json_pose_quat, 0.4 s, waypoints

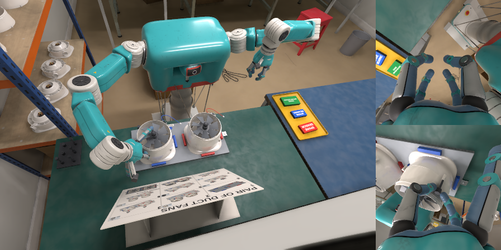R 526 -311 107, -34 33 -88, -69 -72 -1, 15, tips 0 -14 123, 96 0 108, 0 14 123, -96 0 108. L 303 265 180, 1 -1 -100, -6 -100 1, 31, tips 0 22 123, 22 0 123, 0 -22 123, -22 0 123. Base. Camera 846 -262 764, -50 20 -84, 28 96 6
{"right": {"position": [0.526, -0.311, 0.107], "rotation": [0.095, -0.900, 0.359, 0.227], "gripper": 0.015, "thumb": [0.000, -0.014, 0.123], "index": [0.096, 0.000, 0.108], "middle": [0.000, 0.014, 0.123], "ring": [-0.096, 0.000, 0.108]}, "left": {"position": [0.303, 0.265, 0.180], "rotation": [0.005, 0.999, -0.032, 0.003], "gripper": 0.031, "thumb": [0.000, 0.022, 0.123], "index": [0.022, 0.000, 0.123], "middle": [0.000, -0.022, 0.123], "ring": [-0.022, 0.000, 0.123]}, "base": [0.000, 0.000, 0.000]}

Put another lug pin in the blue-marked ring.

{"right": {"gripper": 0.000, "thumb": [0.000, -0.008, 0.123], "index": [0.096, 0.000, 0.109], "middle": [0.000, 0.011, 0.122], "ring": [-0.097, 0.000, 0.109]}}
